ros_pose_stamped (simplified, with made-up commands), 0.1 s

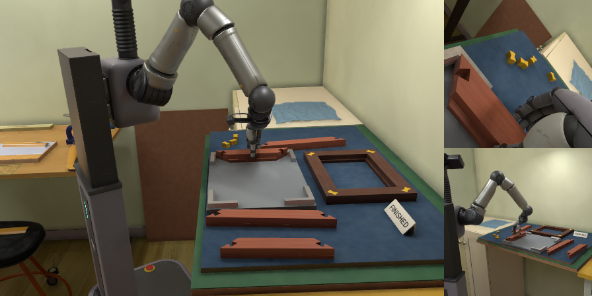R 282 -386 48, -4 -4 -100, 43 90 -5, 30, tips 14 17 106, 17 59 105, 3 59 105, -10 69 102. Base. Camera -303 -1294 493, 44 82 -37, 87 -48 -4
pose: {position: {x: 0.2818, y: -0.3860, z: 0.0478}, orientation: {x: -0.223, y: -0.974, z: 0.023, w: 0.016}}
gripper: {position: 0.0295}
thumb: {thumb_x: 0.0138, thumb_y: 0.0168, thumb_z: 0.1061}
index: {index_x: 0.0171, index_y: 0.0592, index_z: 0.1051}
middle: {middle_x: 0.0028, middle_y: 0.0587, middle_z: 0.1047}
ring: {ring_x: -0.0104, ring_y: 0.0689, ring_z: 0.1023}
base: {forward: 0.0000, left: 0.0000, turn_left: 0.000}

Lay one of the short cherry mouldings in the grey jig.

pose: {position: {x: 0.2821, y: -0.3860, z: 0.0490}, orientation: {x: -0.223, y: -0.974, z: 0.023, w: 0.016}}
gripper: {position: 0.0297}
thumb: {thumb_x: 0.0137, thumb_y: 0.0166, thumb_z: 0.1061}
index: {index_x: 0.0171, index_y: 0.0602, index_z: 0.1051}
middle: {middle_x: 0.0028, middle_y: 0.0597, middle_z: 0.1047}
ring: {ring_x: -0.0104, ring_y: 0.0698, ring_z: 0.1023}
base: {forward: -0.0001, left: -0.0001, turn_left: 0.000}
